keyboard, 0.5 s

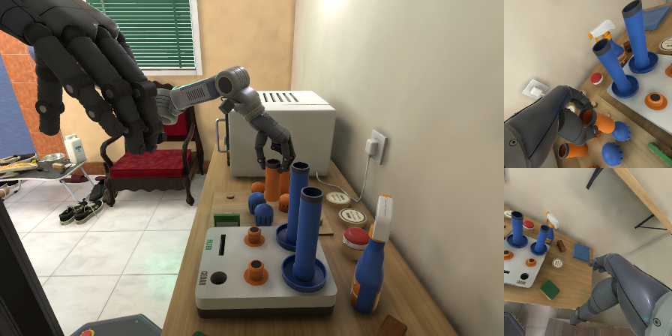R -146 75 249, 0 100 0, 97 0 -25, 96, tips 15 -12 123, 21 106 124, 4 106 125, -13 107 122, -28 104 102. L 55 298 644, 1 100 0, -94 1 35, 30, tips 15 -23 124, 23 -69 125, 6 -68 125, -10 -41 57, -22 -41 52. Base. Camera 488, 0 43 90, 100 0 0

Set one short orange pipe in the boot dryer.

L> a38 r8 s98 e3 x15 thumb -1 0 0 ring 0 -1 -1 little 0 -1 -1
